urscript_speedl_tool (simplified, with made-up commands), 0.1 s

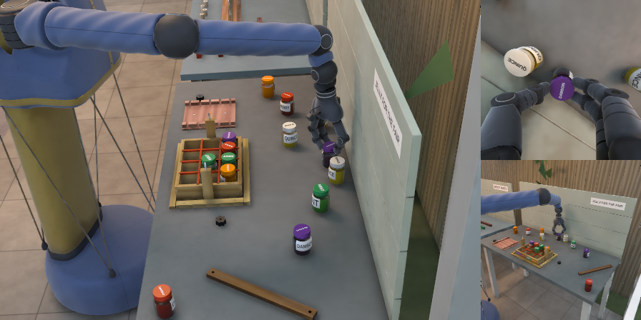R 216 1102 1624, 9 100 0, -61 5 79, 36, tips 0 -29 176, 15 29 178, -15 29 178. Base. Camera 1185, -4 58 82, 100 6 0

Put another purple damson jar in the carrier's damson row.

speedl(in_tool([0.001, 0.002, -0.080, -0.04, -0.02, -0.26]), a=5)
rq_move(220)
set_thumb([0.000, 0.000, 0.000])
set_index([0.000, 0.000, 0.000])
set_middle([0.000, 0.000, 0.000])
set_base([0.000, 0.000, 0.00])
